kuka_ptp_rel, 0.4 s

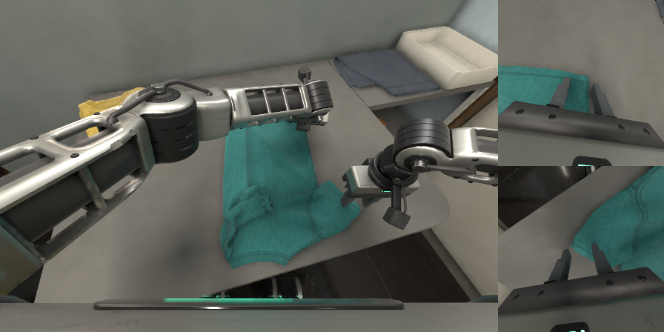R joints 64 69 -90 131 -116 78 -115, 307 -245 808, 4 0 -100, 0 100 0, 40. L joints 71 -18 -96 44 -137 59 68, 570 -152 808, 58 -10 -81, -17 -99 0, 40. Torso joints 385. Base. Head 0 56. Camera 111 0 1246, 56 0 -83, 0 -100 0

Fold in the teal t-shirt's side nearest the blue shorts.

R: PTP_REL {A1 -0.90, A2 1.03, A3 -0.49, A4 0.16, A5 -1.01, A6 -1.08, A7 -0.45}
L: PTP_REL {A1 -0.67, A2 -2.04, A3 -0.09, A4 -3.50, A5 0.14, A6 -1.17, A7 -0.95}
